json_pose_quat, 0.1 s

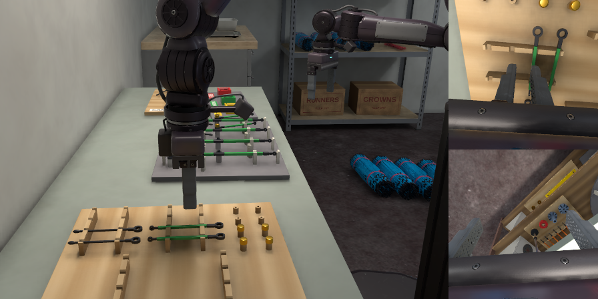R 351 -148 81, 0 0 -100, 0 100 0, 110. L 172 636 79, 0 0 -100, -68 73 0, 18. Base. Camera -298 1131 412, 59 -73 -35, -78 -63 0
{"right": {"position": [0.351, -0.148, 0.081], "rotation": [0.001, 0.000, -1.000, 0.001], "gripper": 0.110}, "left": {"position": [0.172, 0.636, 0.079], "rotation": [0.001, -0.365, 0.931, -0.001], "gripper": 0.018}, "base": [0.000, 0.000, 0.000]}

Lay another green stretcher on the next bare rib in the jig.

{"right": {"position": [0.352, -0.148, 0.081], "rotation": [0.002, 0.000, -1.000, 0.001]}, "left": {"position": [0.161, 0.646, 0.068], "rotation": [0.000, -0.366, 0.931, 0.001]}}
